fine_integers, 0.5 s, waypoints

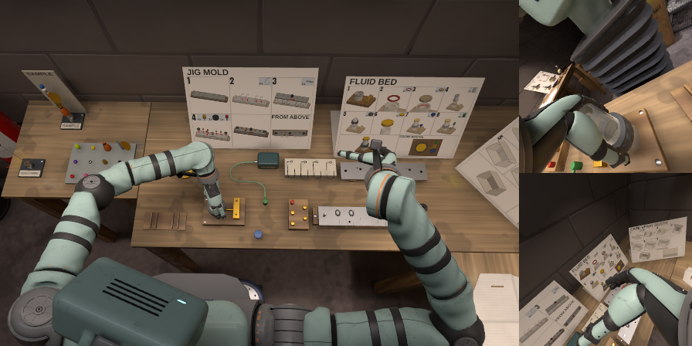R 383 -393 479, 62 50 -60, 32 -86 -39, 81, tips 13 -10 103, 18 89 104, 3 90 105. L 381 -38 75, 0 0 -100, 90 44 0, 66, tips 13 0 105, 20 -78 106, 5 -79 106. Base. Camera 43 -186 1187, 38 1 -93, 1 -100 0
38253,-39319,47917,-24312,-2093,-10053,8060,1261,-1026,10333,1783,8897,10428,339,8953,10527,38126,-3751,7548,-16588,-26659,-62,6577,1301,-26,10474,1999,-7810,10559,510,-7914,10562,0,0,0

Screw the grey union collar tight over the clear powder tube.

38263,-39469,47866,-24307,-2079,-10052,8060,1259,-1023,10334,1784,8896,10429,337,8952,10528,38052,-3862,7487,-21485,-22906,8,3846,1413,-2945,10170,1900,-6293,10510,505,-6398,10377,1,-7,4
